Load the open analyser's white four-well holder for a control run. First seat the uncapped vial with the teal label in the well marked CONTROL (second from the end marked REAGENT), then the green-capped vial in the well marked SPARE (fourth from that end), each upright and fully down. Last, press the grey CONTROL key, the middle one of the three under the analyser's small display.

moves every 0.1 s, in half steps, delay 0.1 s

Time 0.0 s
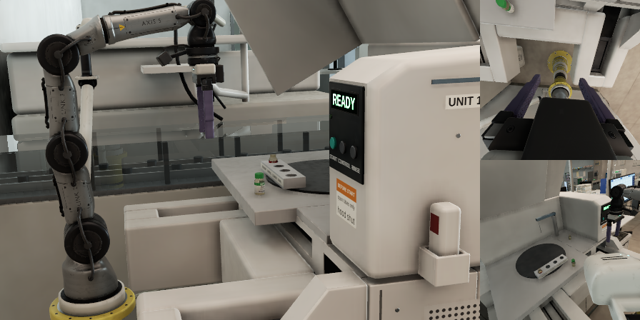C512 R481547545500600500521500402080e413502524

hold
R513502502501500498500
R532506503500502496494
R559514507502502492500
R585520509502504487491
R602522511504504484500
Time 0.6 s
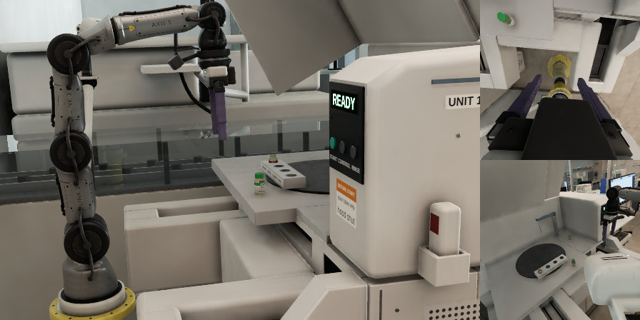C512 R490549546504600501519500402070e417502525

R609522510504502484496
R611522511502502483500
R611522511502502483496
R611522511503502481500
R613524512503500481496
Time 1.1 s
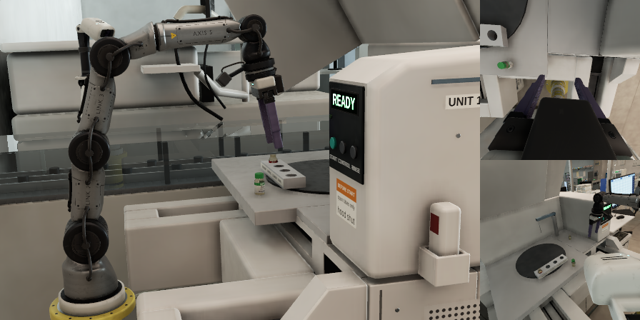C512 R520555549519598503517500401062e436504530

R613522512503500481500
R611522511504500482496
R611520511504500482500
R611520511503498481496
R610520512503498481500
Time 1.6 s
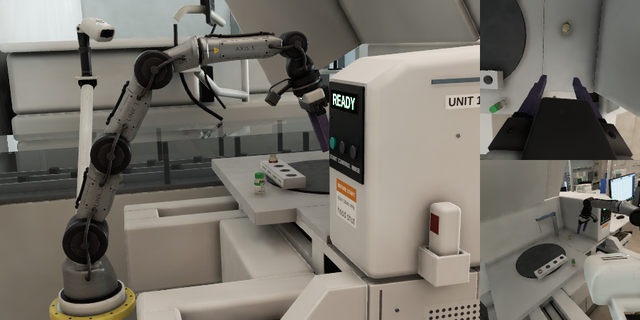C512 R551561553534594506517500401050e456511533

R610522512502500483497
R608526512502500483500
R602534511504498484500
R579536508502498487500
R548534506501500494500
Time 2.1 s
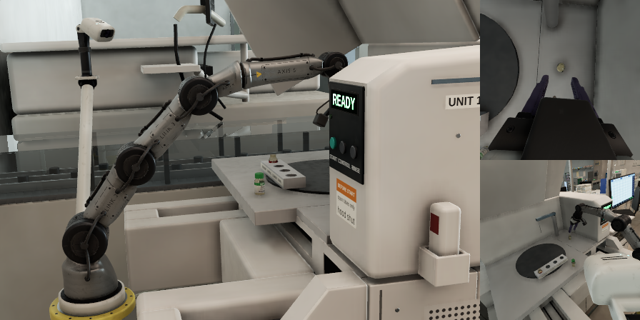C512 R579569556547588509518500402047e477525537

R522522504502500496500
R508510502
hold
hold
R500502500
R504514500
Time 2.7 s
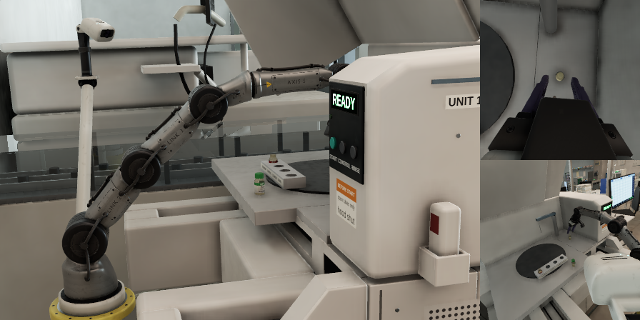C512 R584573556549587509518500402047e482529537

R512528499
R515538501
R515538501
R513534502
R510528503
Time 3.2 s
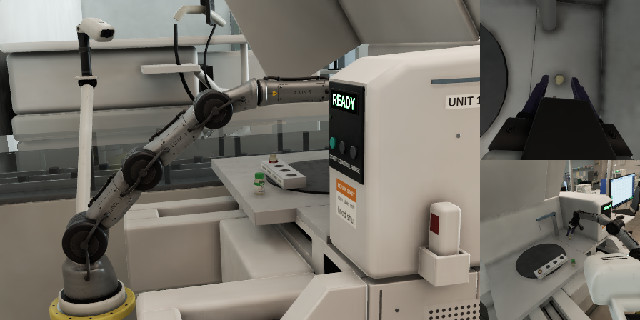C512 R587582556549587509518500402047e485532537

R506516501
hold
hold
hold
R499500502500500500467
hold
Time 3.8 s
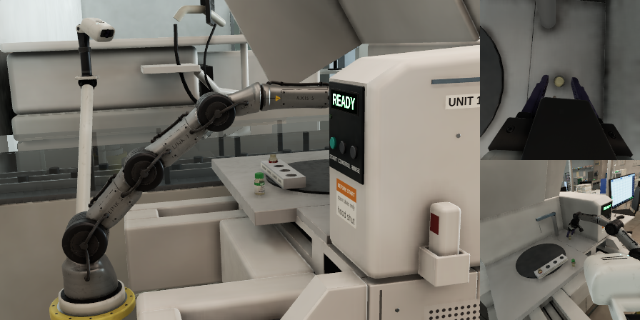C512 R588584557549587509518500402047e486533538

R500500500
hold
hold
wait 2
R500500500500500500490
hold
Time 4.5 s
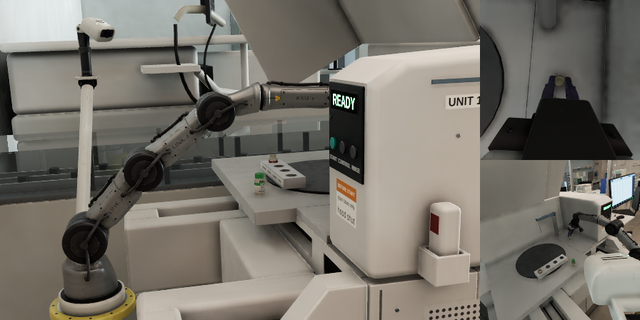C512 R588585557549587509518500402020e486533538

hold
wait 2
R496482500
R490462502
R478438513500498500500
R463430529500494500500
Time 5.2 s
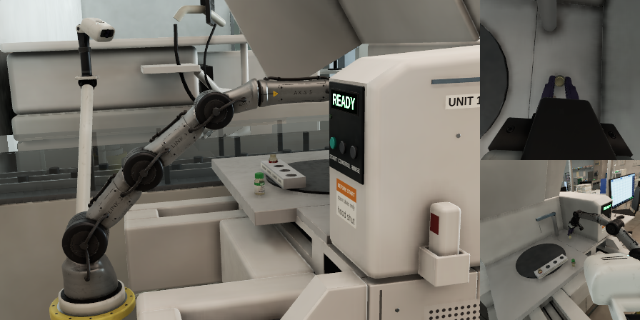C512 R587579557549587509519500402020e485532538

R450446551500490500500
R441474573500486500500
R437490585500482500500
R437496587500480500500
R437500587499482502500
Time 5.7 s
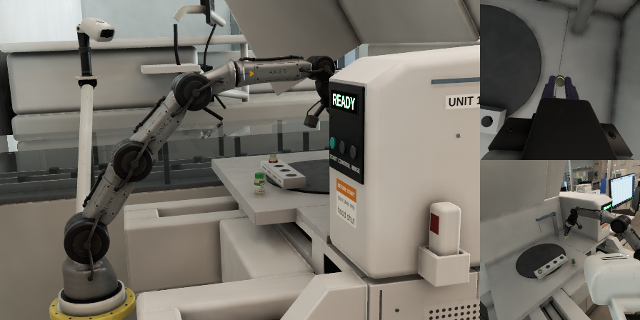C512 R572569575548586515531500405019e474523542

R437502587499482502500
R435500586500480500500
R437500587502480501500
R437500587502480501500
R437500587500480500500
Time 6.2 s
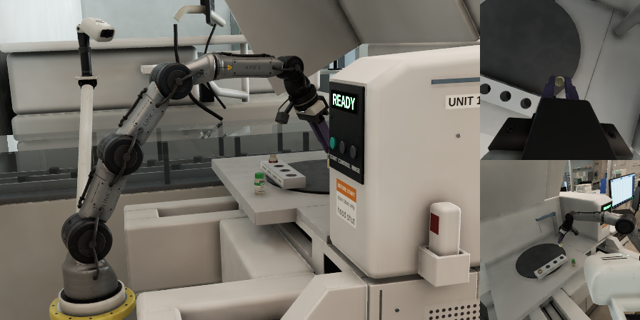C512 R554569599544587523547500412019e463518549

R437500587500480500500
R437500587502480501500
R437500587502480501500
R435500586500480500500
R438502583499480502500
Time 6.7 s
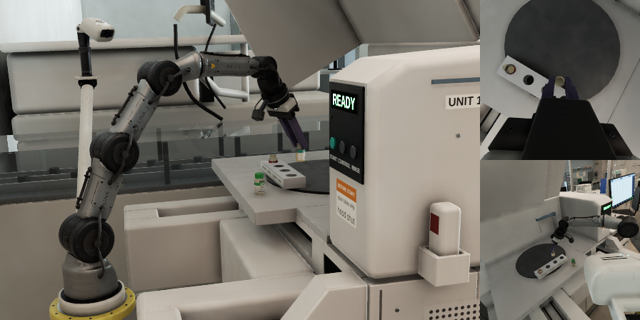C512 R536569623539586531563500422019e456516556

R444506577499482502500
R460514554502486501500
R479522530503492499500
R491516513
hold
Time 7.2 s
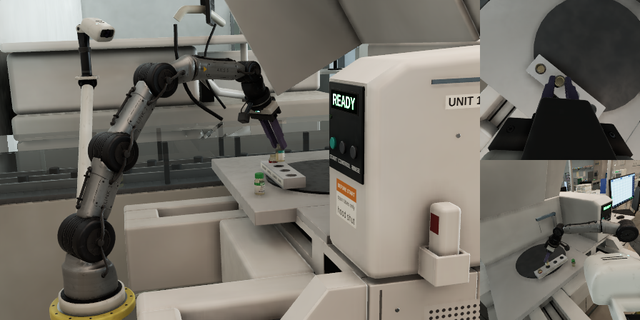C512 R525573638535586536572500431019e453518562

hold
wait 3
R498504499
R496510498
R496512498
R499510502
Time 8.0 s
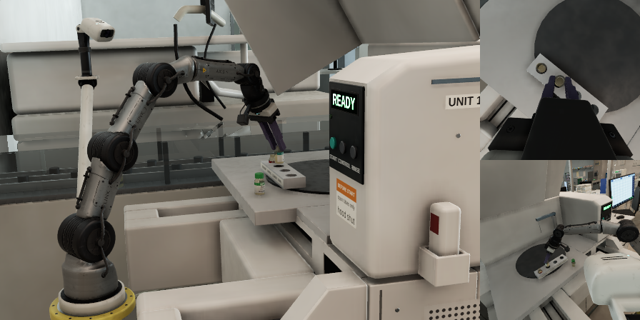C512 R525574638535586536572500431019e452518562

R500510500
R500512500
R500510500
R500510500
R500510500
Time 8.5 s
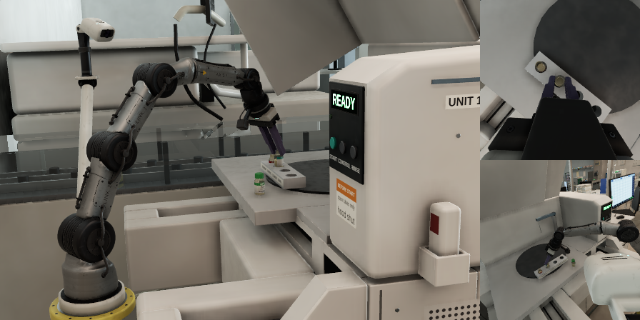C512 R524577638535586536572500431019e452518562

R500512500
R500512500
R500512500
R500512500
R500512500
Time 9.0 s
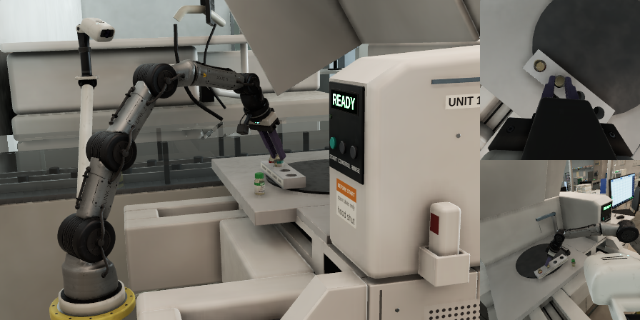C512 R524580638535586536572500431019e452518562

R500510500
R500510500
R500510500
R500510500
hold
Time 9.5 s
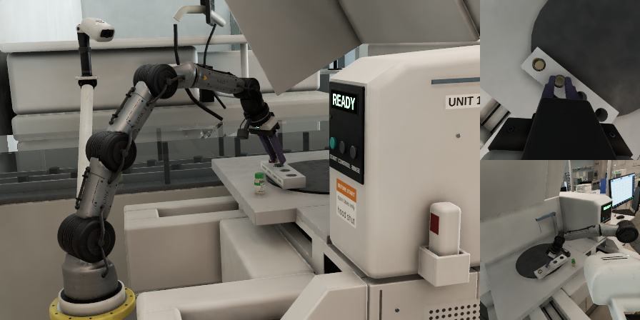C512 R524582638535586536572500431019e453518562

R500500500500500500500
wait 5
R500500500499500502522
hold
hold
hold
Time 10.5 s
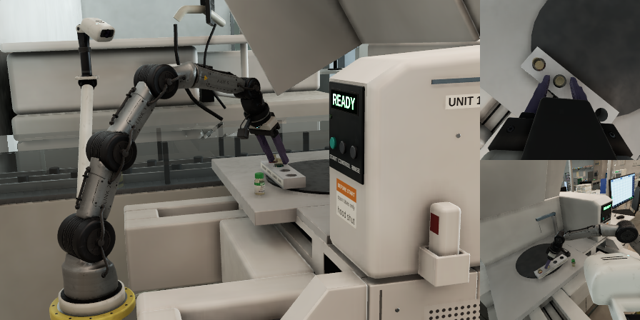C512 R524583638534587536572500431041e453519562

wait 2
R497484496
R492466489498500499500
R484452470496502503500
R474452445495504506503
R468462421491506509500
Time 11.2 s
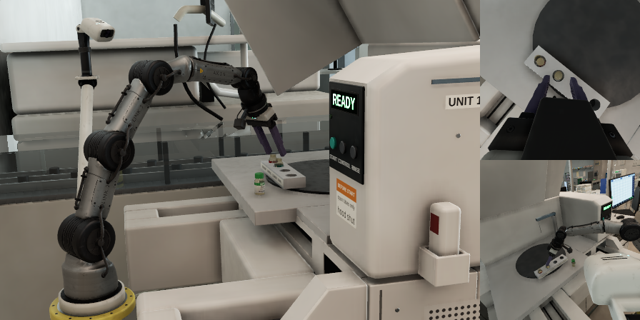C512 R523576634534587535572500430041e451516560

R463480408487508513500
R461490403486510515500
R460492402487510513500
R463498403487510513500
R468508412488510514500
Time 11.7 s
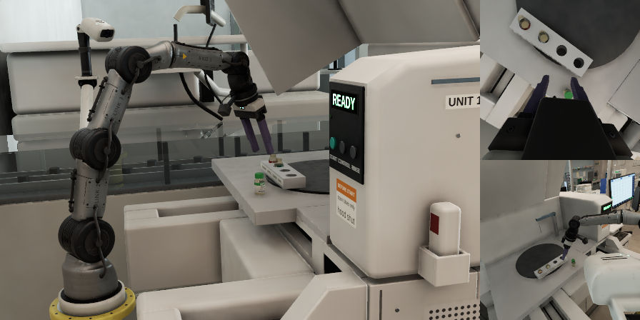C512 R512570607526594522565500424044e441508547

R480520441493508510500
R492526471495504506500
R498520490496502503500
hold
hold
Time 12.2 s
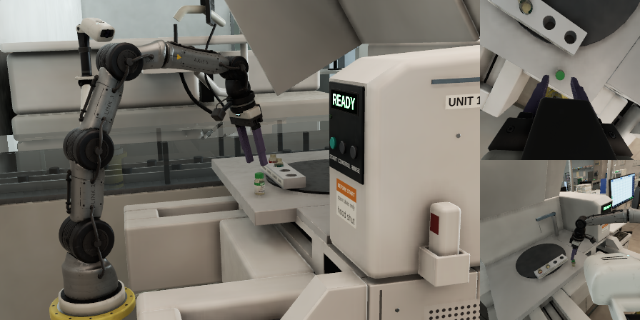C512 R508574596520597516562500421044e438507541

hold
R500500500
R500502500
R502514501
R505528503
R505538503
R505540503
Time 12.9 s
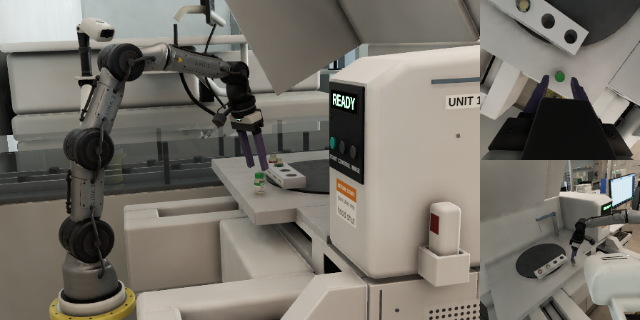C512 R509578597521597516562500421044e439507542

R505534503
R503528504
R501516503
hold
hold
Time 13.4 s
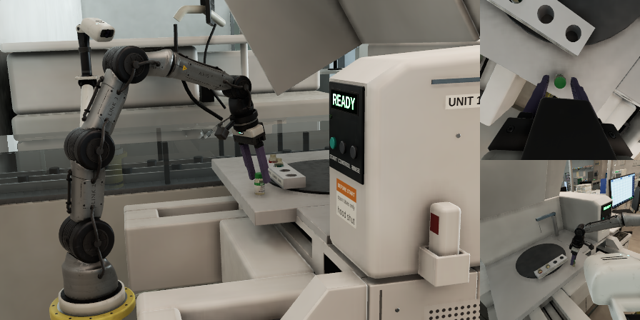C512 R510586597520597516562500421044e441508543

R500500500500500500469
hold
hold
hold
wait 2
R499484497
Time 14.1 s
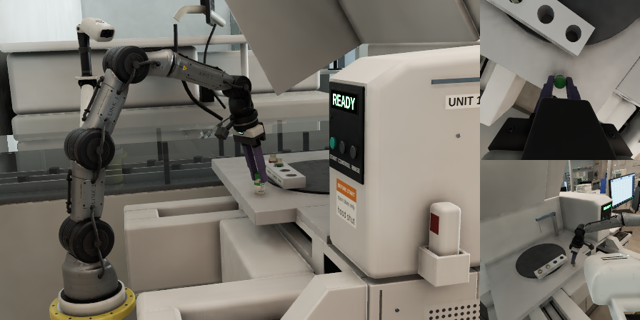C512 R510586597520597516562500421024e441508544

R501466498
R509442504
R521432511
R547446523500502500500
R570468535500504500500
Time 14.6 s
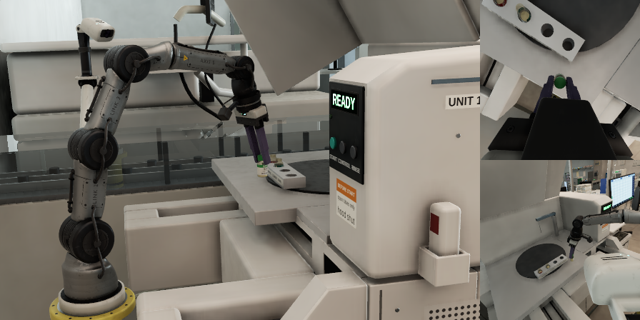C512 R512574598520597516562500421024e441508544

R578490541500504500500
R572504538
R551516528501502498500
R528520516
R513512506
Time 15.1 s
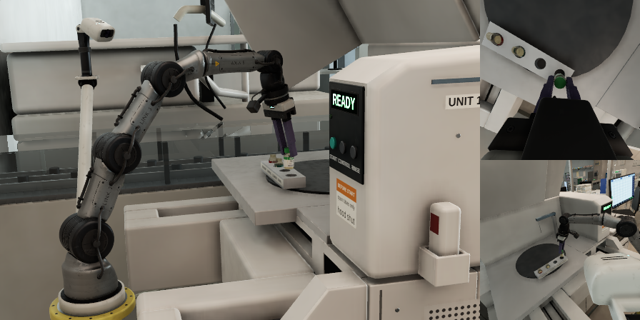C512 R529572607520597515559500420024e458517555

hold
R500500500
hold
R498502499
R498510499
R500520500
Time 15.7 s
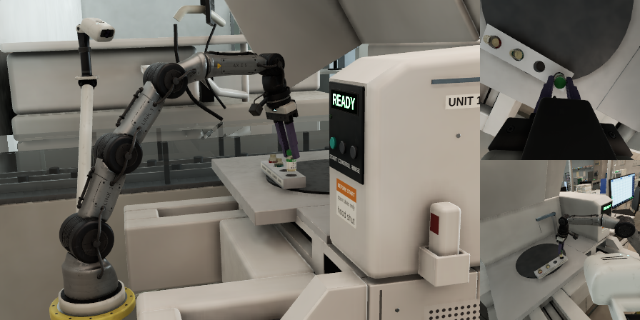C512 R531574608521597515559500419024e459518555

R500526500
R500530500
R500530500
R500526500
R500520500
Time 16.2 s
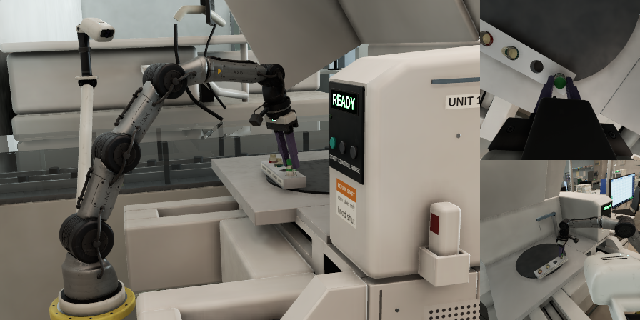C512 R531581608521597515559500419024e459518555

R500514500
hold
R500502500
hold
hold
R500502500499500502518
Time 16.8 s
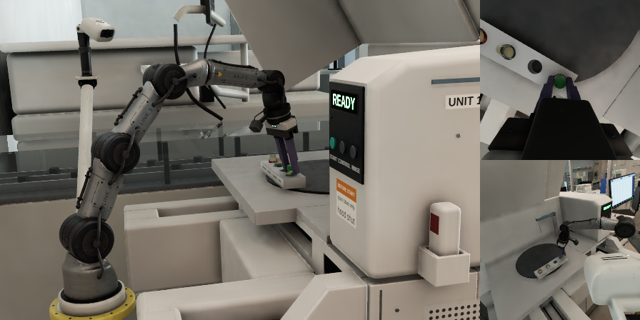C512 R531584608521596516559500419024e459518555

hold
R500500500
hold
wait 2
R498482499
R496462494501500498497
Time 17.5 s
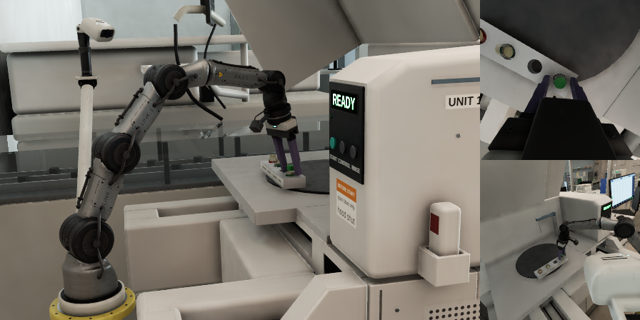C512 R531584608521597515559500419042e459518556

R496444478503502495497
R495436455505504494497
R495448430508508488500
R495466411511510483496
R496474400511512483500
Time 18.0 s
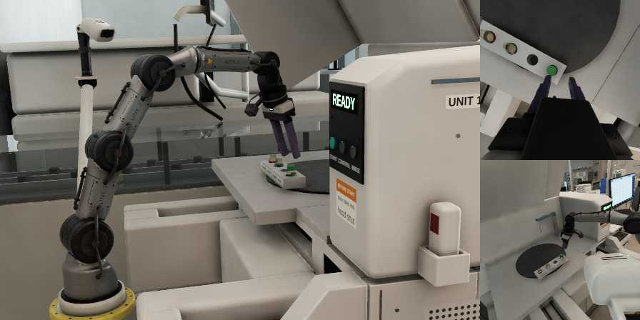C512 R530572601525595518557500418036e452512547

R496476400511512483496
R498476401510514480500
R498474401510516480496
R498474401509516482500
R497474398507516481496
